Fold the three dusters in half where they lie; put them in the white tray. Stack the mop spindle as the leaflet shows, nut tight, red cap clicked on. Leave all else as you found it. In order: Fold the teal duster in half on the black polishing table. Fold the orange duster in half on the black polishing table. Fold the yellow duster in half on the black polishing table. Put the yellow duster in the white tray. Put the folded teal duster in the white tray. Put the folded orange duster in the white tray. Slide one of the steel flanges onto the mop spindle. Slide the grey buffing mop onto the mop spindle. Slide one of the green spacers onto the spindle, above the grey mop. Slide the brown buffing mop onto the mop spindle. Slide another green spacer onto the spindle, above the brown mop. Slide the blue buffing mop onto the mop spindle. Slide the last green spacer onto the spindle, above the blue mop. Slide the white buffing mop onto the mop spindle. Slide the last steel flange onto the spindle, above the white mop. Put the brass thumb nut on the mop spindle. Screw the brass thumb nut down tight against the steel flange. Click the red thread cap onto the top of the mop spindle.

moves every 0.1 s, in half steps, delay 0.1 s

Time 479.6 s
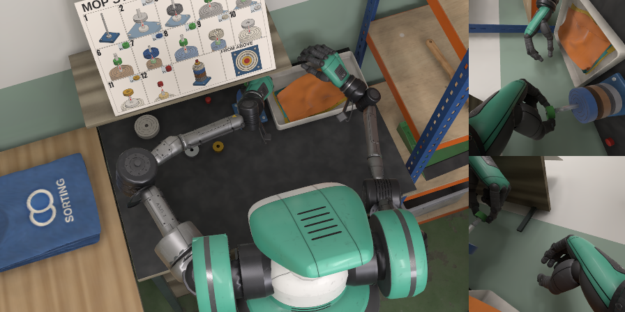C566 R538896499422534553477406525020t515529624i521564625m504565625r488564622l472567609e582890388 L495884474453564561421500439010t513471623i515436625m506455563r490457556l478458551e430832385

L501510498510500509500t502490498
L501520498512498509500
L501526498510498509500
L501532498507500506500t501494499i501506499
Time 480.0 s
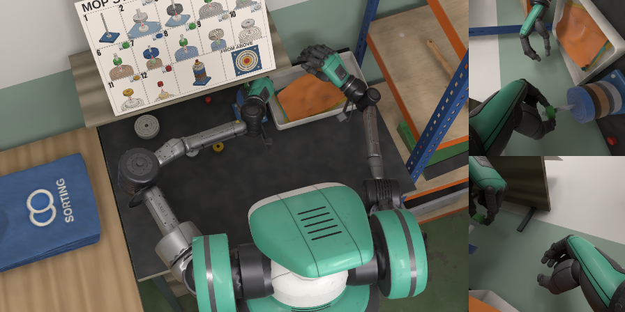C566 R538896499422534553477406525020t515529624i521564625m504565625r488564622l472567609e582890388 L495888474449556565421500438010t514471624i515436625m506455563r490457556l478458551e431836386

L501534498t500496499i501505499r500500501e505514503
L500536500502500501500m500500501l500501501e507514504
L500536500r500501501
L500524500t501495499m500500502
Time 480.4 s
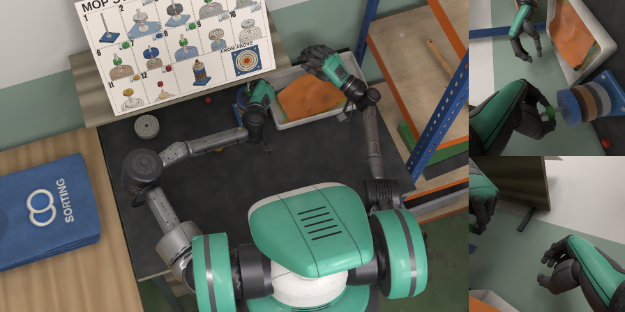C566 R538896499422534553477406525020t515529624i521564625m504565625r488564622l472567609e582889389 L495895474448555566421500438011t514472624i515435625m506455564r490457557l478459552e432839387

hold
hold
hold
L500500500
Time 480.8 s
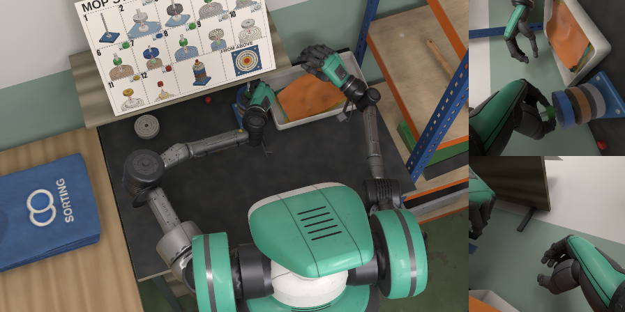C566 R538896499422534553477406525020t515529624i521564625m504565625r488564622l472567609e582889389 L495896474448555566421500438011t514472624i515435625m507455565r490458557l478459552e432840387

L500506500
L500510500
L498510499
L499508498
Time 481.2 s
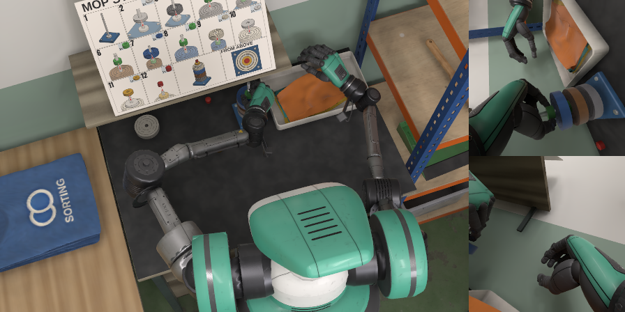C566 R538896499422534553477406525020t515529624i521564625m504565625r488564622l472567609e582889389 L495898474449555566421500438011t514472624i515435625m507455565r490458557l478459552e432841387

L501508498
L500508500
hold
L500498500t501493498i501507498
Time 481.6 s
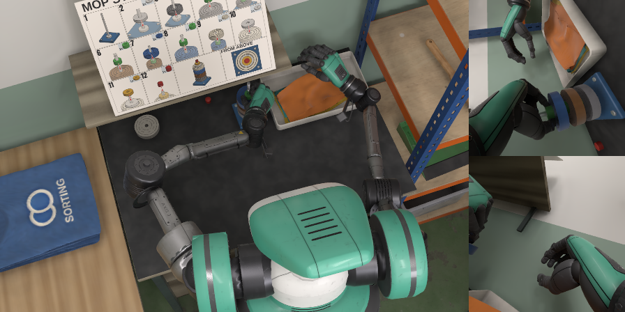C566 R538896499422534553477406525020t515529624i521564625m504565625r488564622l472567609e582889389 L495899474448554566421501438011t514472624i515435625m507455565r490458557l478459552e433842387

Lm500500499r500499499
L500500500i501508498m500500498l501499499
hold
hold
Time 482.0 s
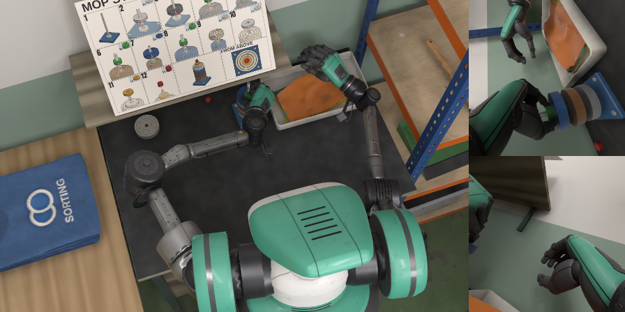C566 R538896499422534553477406525020t515529624i521564625m504565625r488564622l472567609e582889389 L495899474448555566421500438011t514472623i515436625m507455563r490457556l478458551e433842387

hold
Lt501496499i501504499
Lt500499500i500501500
Lt500501500i500499500
Lt500502500i500498500
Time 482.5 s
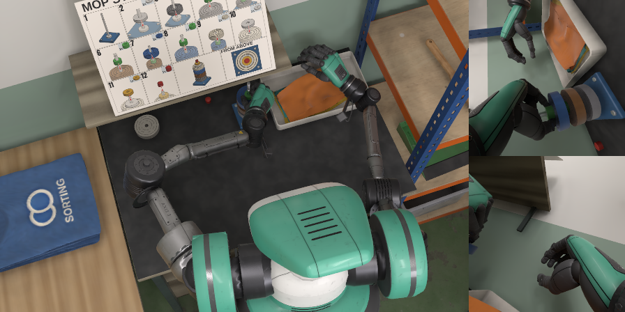C566 R538896499422534553477406525020t515529624i521564625m504565625r488564622l472567609e582889389 L495899474449555566421500438012t514472624i515435625m507455563r490457556l479458551e433842387

Lt500502500i500498500
Lt500503500i500497500
Lt501508500i500490500m500501504r500502502l500501501
Lt501514501i500483500m500500506r500501504l500501503
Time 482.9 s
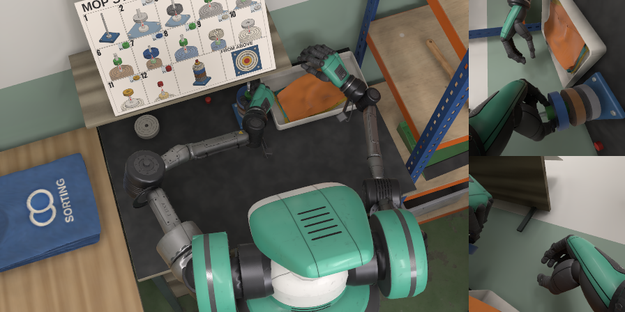C566 R538896499422534553477406525020t515529624i521564625m504565625r488564622l472567609e582889389 L495899474448555566421500438016t514475624i515432625m507455563r490457556l478458551e433842387

Lt501517501i501476499m500500506r500501503l500501503
Lt501522500i500481500m500500506r500501506l501502506
Lt501521499i500485500m500501505r500501505
Lt501517499i500489500r500501505l500501504
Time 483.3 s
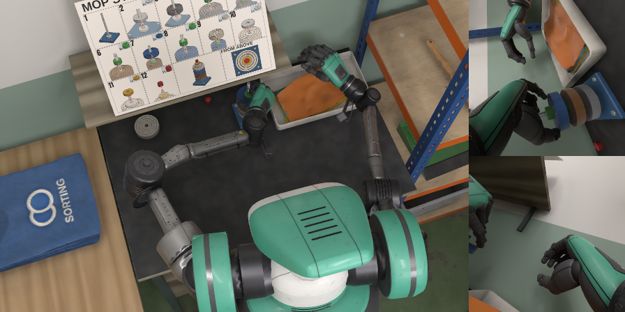C566 R538896499422534553477406525020t515529624i521564625m504565625r488564622l472567609e582889389 L495899474448555566421500438052t515498625i515406625m507456571r490459563l479461557e433842387

Lt500508500
Lm500500501l500500501
hold
hold
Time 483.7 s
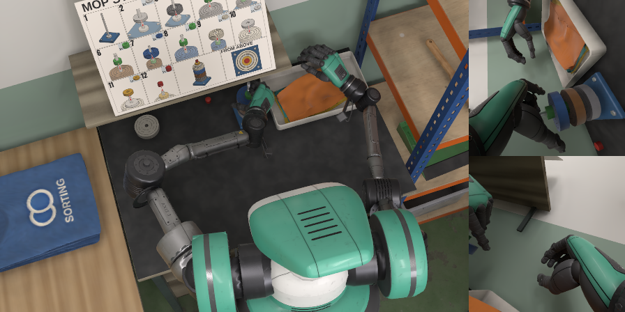C566 R538896499422534553477406525020t515529624i521564625m504565625r488564622l472567609e582889389 L495899474448555566421500438067t515509624i515397625m507457574r490460566l479461559e433842387

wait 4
L503496495
L513490483
L520486472
L520484464
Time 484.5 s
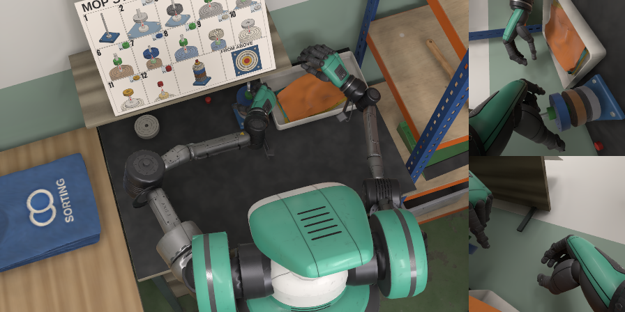C566 R538896499422534553477406525020t515529624i521564625m504565625r488564622l472567609e582889389 L498897471449555566421500438067t515509624i515397625m507457574r490460566l479461559e433841387

L515482459500498500500
L514482456498496499500
L511484459498494499500
L506490469498494499500e500494500
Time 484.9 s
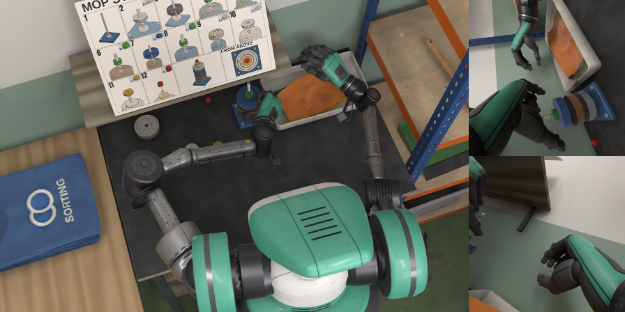C566 R538896499422534553477406525020t515529624i521564625m504565625r488564622l472567609e582889389 L501894462447555564423500436067t515509624i515397625m507457574r490460566l479461559e432840386

L494494476498492499500e498492499
L475498477499492498500e482494489
L457502474499494498500e467498477
L441500472498494499500e457494468
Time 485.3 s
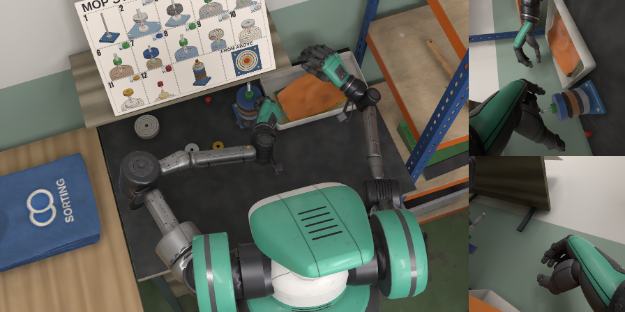C566 R538896499422534553477406525020t515529624i521564625m504565625r488564622l472567609e582889389 L496894456445557561426501433067t515509624i515397625m507457574r490460566l479461559e428839384

L435502472498492499500
L436502477498492499500
L439502482499492498500
L442506485499492498500
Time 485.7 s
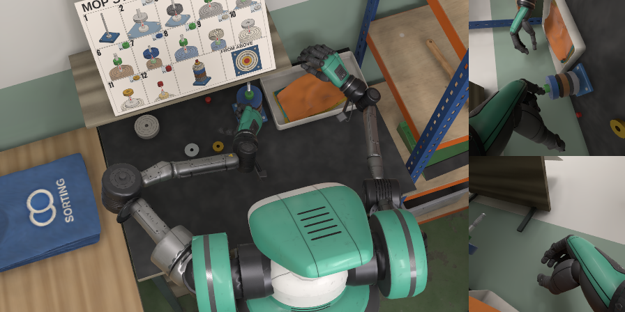C566 R538896499422534553477406525020t515529624i521564625m504565625r488564622l472567609e582890388 L482894451443558557430501429067t515509624i515397625m507457574r490460566l479461559e418839375

L441510488498492499500
L441514495498492499500e472498466
L440516499498492499500e474498466
L440518501499492498500e476500467
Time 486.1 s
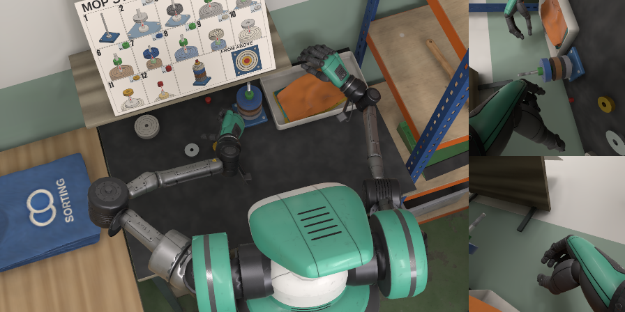C566 R538896499422534553477406525020t515529624i521564625m504565625r488564622l472567609e582889389 L469897449440559553434501425067t515509624i515397625m507457574r490460566l479461559e411839368

L440522501497492497500
L439520504498492499500
L441520505498494499500
L443522505499494498500
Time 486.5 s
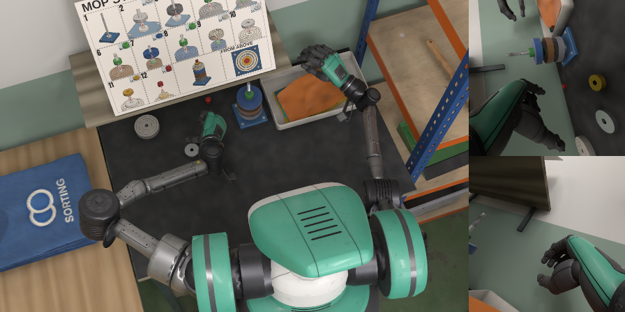C566 R538896499422534553476406525020t515529624i521564625m504565625r488564622l472567609e582890389 L456902450438561549438500421067t515509624i515397625m507457574r490460566l479461559e407840361

L443522505499494498500
L442518507498494499500
L446516508500494500500
L448518509501494498500e492498483
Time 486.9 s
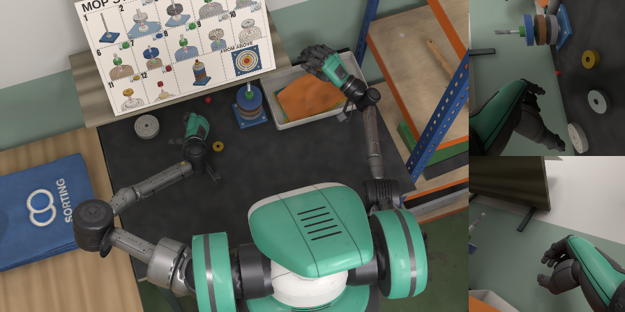C566 R538896499422534553476406525020t515529624i521564625m504565625r488564622l472567609e582890388 L444906451437562546442500419067t515509624i515397625m507457574r490460566l479461559e404842355

L447518511
L449516513498496499500
L453516514498496499500
L454514517498496499500
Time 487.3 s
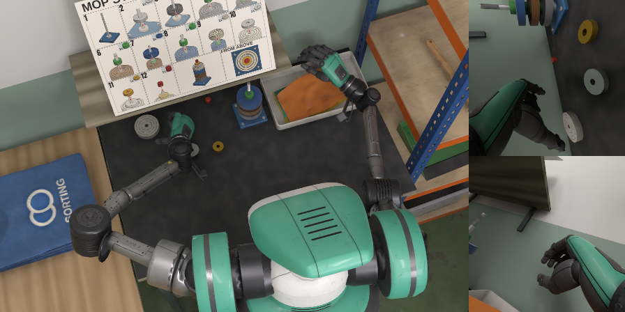C566 R538896499422534553476406525020t515529624i521564625m504565625r488564622l472567609e582889389 L433910454436563543444500417067t515509624i515397625m507457574r490460566l479461559e403842353

L456514517
L460512516501498498500
L463512515501498498500
L465512514500498500500
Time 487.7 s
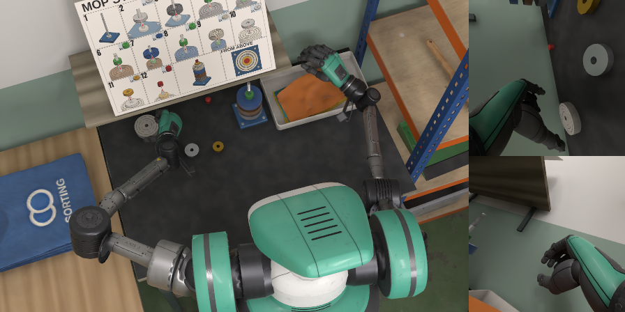C566 R538896499422534553476406525020t515529624i521564625m504565625r488564622l472567609e582889389 L424913458436564542446500416067t515509624i515397625m507457574r490460566l479461559e403843352

L475510510500498500500
L488504505
hold
hold
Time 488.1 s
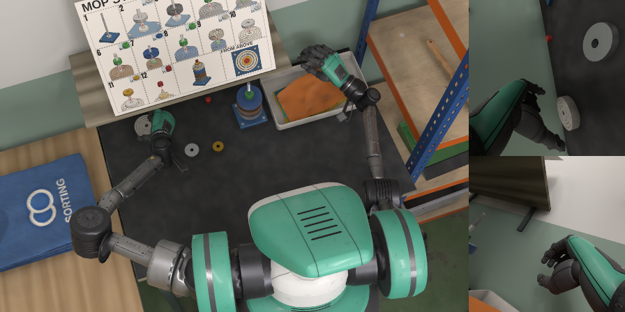C566 R538896499422534553477406525020t515529624i521564625m504565625r488564622l472567609e582889389 L421914459435564541447500415067t515509624i515397625m507457574r490460566l479461559e403843353

L495504503
L487512509
L484520512
L485524510
L485526509e507504514
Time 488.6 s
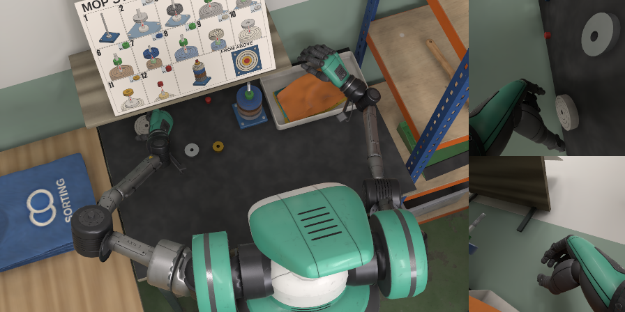C566 R538896499422534553476406525020t515529624i521564625m504565625r488564622l472567609e582889389 L418917461435564541447500415067t515509624i515397625m507457574r490460566l479461559e404845354

L488526507500498500500
L492524506
L495522503
L496512501
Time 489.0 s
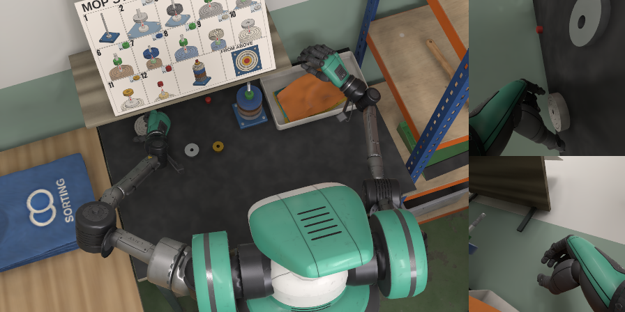C566 R538896499422534553476406525020t515529624i521564625m504565625r488564622l472567609e582890388 L416923462435564540447500415067t515509624i515397625m507457574r490460566l479461559e406846357

hold
hold
hold
L500502500
L500506500
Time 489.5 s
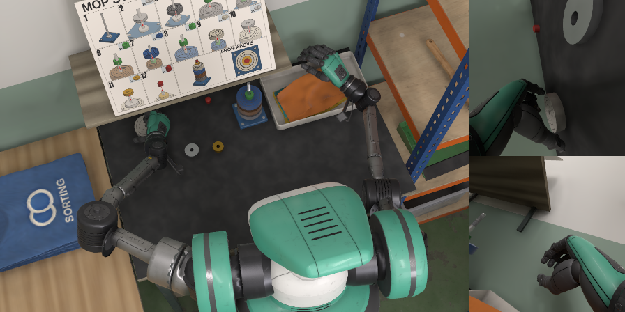C566 R538896499422534553477406525020t515529624i521564625m504565625r488564622l472567609e582890388 L416924462435564540447500415067t515509624i515397625m507457574r490460566l479461559e406846357

L500508500
L500508500500502500500
L502506501
hold
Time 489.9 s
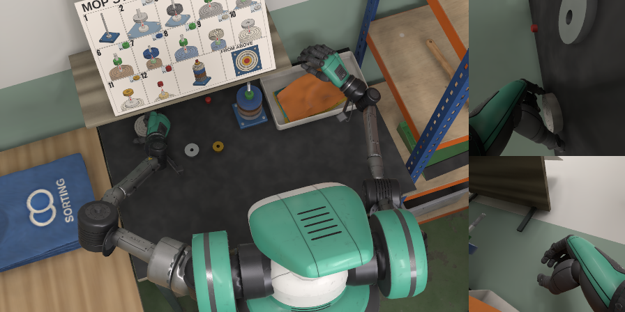C566 R538896499422534553476406525020t515529624i521564625m504565625r488564622l472567609e582890388 L416926463435564541447500415067t515509624i515397625m507457574r490460566l479461559e406847358

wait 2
Lt500493501i500505501
Lt500487501i500511501
Lt500488500i500512500
Lt500498500i500503500
